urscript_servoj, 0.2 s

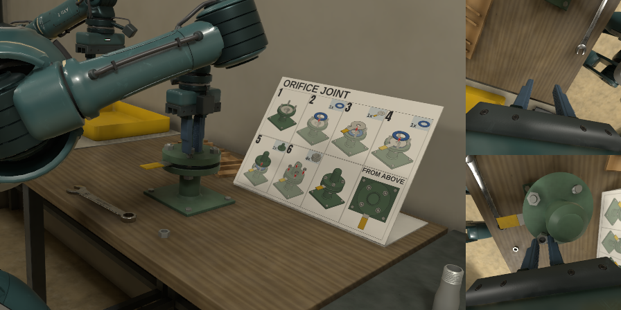R joints 113 8 -101 95 -68 81 -29, 394 38 138, 1 -1 -100, 93 37 1, 18. L joints 125 86 -86 132 -60 115 -8, 256 333 222, 0 0 -100, -88 -48 0, 40. Torso joints 291. Base. Camera 53 -894 412, 41 87 -28, 91 -40 8
servoj([1.9806, 0.1401, -1.7669, 1.6573, -1.1853, 1.4194, -0.5066]) # right
rq_move(213) # right
servoj([2.1836, 1.4995, -1.5081, 2.3096, -1.0482, 2.0147, -0.1406]) # left
rq_move(162) # left
set_torso([0.291])
set_base([0.000, 0.000, 0.0000])

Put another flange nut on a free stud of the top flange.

servoj([1.9754, 0.1386, -1.7709, 1.6588, -1.1909, 1.4149, -0.5038]) # right
rq_move(227) # right
servoj([2.1829, 1.4993, -1.5087, 2.3088, -1.0492, 2.0145, -0.1414]) # left
rq_move(161) # left
